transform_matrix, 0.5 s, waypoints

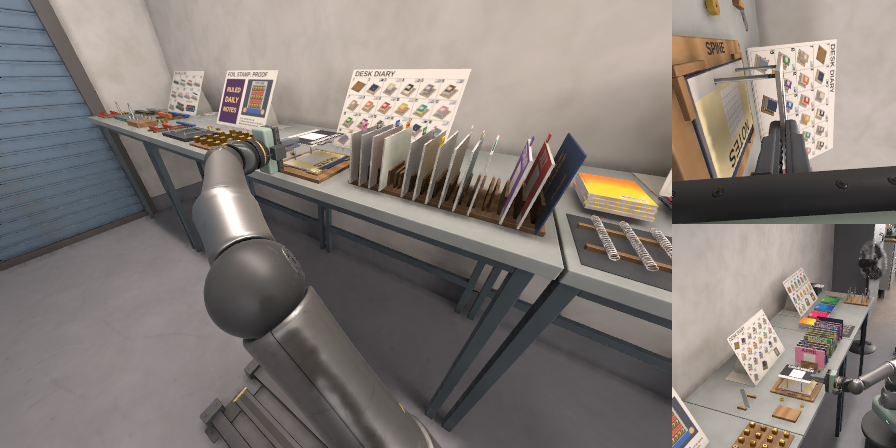R 697 154 89, 73 -69 0, 0 0 100, 3. Base. Head -9 34. Camera 20 137 256, 82 -12 -56, -15 -99 0
matrix: 0.689 0.001 0.725 0.697 0.725 0.001 -0.689 0.154 -0.002 1.000 0.000 0.089; gripper: 0.003
base: 0.000 0.000 0.000
head: -0.151 0.594

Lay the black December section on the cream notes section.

matrix: 0.689 0.000 0.725 0.697 0.725 0.002 -0.689 0.155 -0.002 1.000 0.001 0.079; gripper: 0.000
